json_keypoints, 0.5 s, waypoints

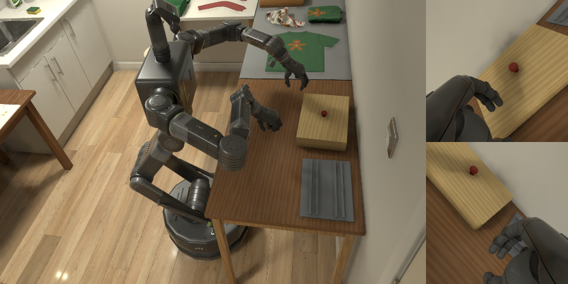R 405 -54 153, 0 0 -100, 99 13 0, 27, tips 15 26 124, 24 67 125, 6 68 125, -10 40 66, -21 39 60. L 522 222 165, 1 0 -100, -95 30 0, 47, tips 15 -16 124, 23 -78 125, 6 -78 125, -10 -40 66, -21 -39 60. Base. Camera 454 -1147 1232, -19 67 -72, 98 13 -14
{"right": {"points": [405.4, -54.2, 273.3, 382.2, -57.3, 153.3, 428.5, -51.2, 153.3], "thumb": [15.3, 25.8, 124.1], "index": [23.9, 67.3, 125.1], "middle": [6.4, 67.6, 125.5], "ring": [-9.9, 40.1, 65.7], "little": [-21.4, 38.9, 59.6]}, "left": {"points": [521.5, 221.0, 284.5, 490.5, 231.7, 164.4, 554.1, 211.3, 164.7], "thumb": [14.8, -15.9, 124.2], "index": [23.5, -77.7, 125.5], "middle": [6.3, -77.6, 125.1], "ring": [-9.7, -40.1, 65.7], "little": [-21.4, -38.6, 59.7]}, "base": [0.0, 0.0, 0.000]}

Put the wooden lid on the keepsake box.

{"right": {"points": [405.6, -54.0, 273.0, 382.3, -57.2, 153.1, 428.9, -51.1, 153.0], "thumb": [15.3, 25.9, 124.1], "index": [23.5, 67.9, 124.8], "ring": [-9.9, 40.0, 65.7], "little": [-21.3, 39.3, 59.8]}, "left": {"points": [498.5, 238.7, 288.2, 466.4, 249.4, 168.2, 530.3, 228.9, 168.1], "thumb": [14.9, -16.0, 124.2], "index": [23.9, -78.2, 125.4], "middle": [6.2, -77.5, 125.1], "ring": [-9.8, -40.8, 65.0], "little": [-21.0, -39.1, 59.4]}, "base": [-0.2, 0.0, 0.000]}
